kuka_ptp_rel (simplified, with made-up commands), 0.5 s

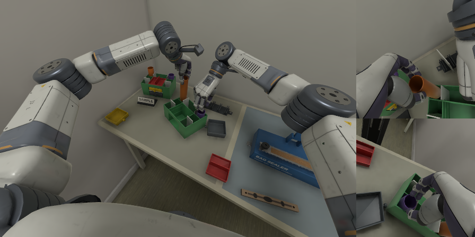R joints 89 6 -86 49 123 -99 -99, 565 4 138, 0 0 -100, -81 58 0, 26, tips 15 26 124, 24 67 125, 6 68 125, -10 40 66, -22 39 60. L joints 90 35 -78 90 66 -74 46, 652 117 209, 0 -3 -100, -98 19 -1, 31, tips 16 -22 124, 24 -68 125, 6 -68 125, -10 -43 56, -22 -42 51. Torso joints 628. Base. Head 14 49. Camera 123 18 537, 64 16 -75, 24 -97 0

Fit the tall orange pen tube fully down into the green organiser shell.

R: PTP_REL {A1 0.00, A2 -0.07, A3 -0.01, A4 -0.13, A5 0.00, A6 -0.04, A7 -0.04}
L: PTP_REL {A1 -0.82, A2 0.07, A3 -0.22, A4 0.17, A5 -0.71, A6 0.64, A7 0.28}
L: GRIP(15.5)
L: SET_thumb({thumb_x -1.0, thumb_y -2.1, thumb_z -1.1})
L: SET_index({index_x 0.9, index_y 0.2, index_z -0.2})
L: SET_middle({middle_x 0.4, middle_y 1.3, middle_z -1.3})
